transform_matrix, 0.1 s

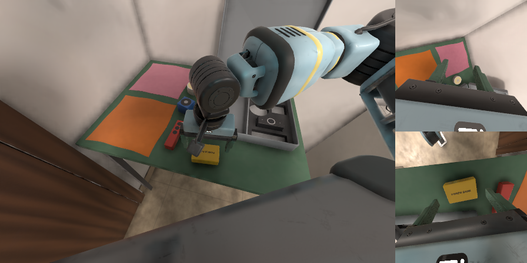R 399 -97 68, 1 0 -100, 39 92 0, 110. L 728 93 397, 62 -9 -78, 42 -81 42, 59. Base. Camera 214 -19 419, 56 -15 -81, -27 -96 0
right matrix: -0.922 0.388 0.007 0.399 0.388 0.922 -0.001 -0.097 -0.007 0.002 -1.000 0.068; gripper: 0.110
left matrix: 0.669 0.416 0.616 0.728 0.586 -0.805 -0.093 0.093 0.457 0.423 -0.783 0.397; gripper: 0.059
base: 0.000 0.000 0.000

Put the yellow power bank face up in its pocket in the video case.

right matrix: -0.922 0.388 0.007 0.400 0.388 0.922 -0.001 -0.097 -0.007 0.002 -1.000 0.058; gripper: 0.103
left matrix: 0.669 0.416 0.616 0.729 0.586 -0.805 -0.093 0.093 0.457 0.423 -0.783 0.397
